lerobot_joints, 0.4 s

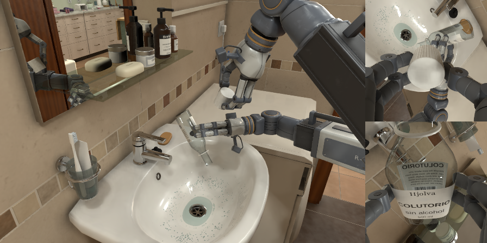R joints 25 84 37 90 -60 -151, 662 -221 999, 82 57 -5, -45 69 57, 63, tips 0 -44 145, 12 37 146, -12 36 146. L joints -34 124 170 -6 -100 165, 554 -134 1170, 39 -14 -91, 61 -70 37, 26, tips 0 24 144, 12 -22 146, -12 -17 146. Torso joints 552. Camera 401 440 1420, 37 -80 -48, -90 -43 0
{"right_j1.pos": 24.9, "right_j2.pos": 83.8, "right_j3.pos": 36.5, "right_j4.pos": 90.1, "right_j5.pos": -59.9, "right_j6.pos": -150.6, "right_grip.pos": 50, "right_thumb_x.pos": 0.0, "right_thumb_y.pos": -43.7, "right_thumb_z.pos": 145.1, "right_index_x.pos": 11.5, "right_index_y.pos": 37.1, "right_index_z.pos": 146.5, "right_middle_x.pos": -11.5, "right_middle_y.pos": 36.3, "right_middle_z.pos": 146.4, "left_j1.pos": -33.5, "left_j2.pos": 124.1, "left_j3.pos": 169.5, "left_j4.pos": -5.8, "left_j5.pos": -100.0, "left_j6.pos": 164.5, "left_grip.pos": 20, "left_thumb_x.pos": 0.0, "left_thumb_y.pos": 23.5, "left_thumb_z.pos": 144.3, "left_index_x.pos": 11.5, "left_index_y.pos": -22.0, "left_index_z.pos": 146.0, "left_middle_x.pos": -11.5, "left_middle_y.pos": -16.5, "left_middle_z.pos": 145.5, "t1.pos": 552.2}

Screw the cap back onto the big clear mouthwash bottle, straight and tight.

{"right_j1.pos": 26.9, "right_j2.pos": 86.0, "right_j3.pos": 68.7, "right_j4.pos": 87.4, "right_j5.pos": -62.5, "right_j6.pos": -106.9, "right_grip.pos": 39, "right_thumb_x.pos": 0.0, "right_thumb_y.pos": -11.8, "right_thumb_z.pos": 138.1, "right_index_x.pos": 11.5, "right_index_y.pos": 13.3, "right_index_z.pos": 140.6, "right_middle_x.pos": -11.5, "right_middle_y.pos": 12.4, "right_middle_z.pos": 140.5, "left_j1.pos": -28.9, "left_j2.pos": 123.8, "left_j3.pos": 181.4, "left_j4.pos": 4.0, "left_j5.pos": -102.1, "left_j6.pos": 162.0, "left_grip.pos": 9, "left_thumb_x.pos": 0.0, "left_thumb_y.pos": -7.4, "left_thumb_z.pos": 129.8, "left_index_x.pos": 11.5, "left_index_y.pos": 6.9, "left_index_z.pos": 132.3, "left_middle_x.pos": -11.5, "left_middle_y.pos": 2.5, "left_middle_z.pos": 138.1, "t1.pos": 552.2}
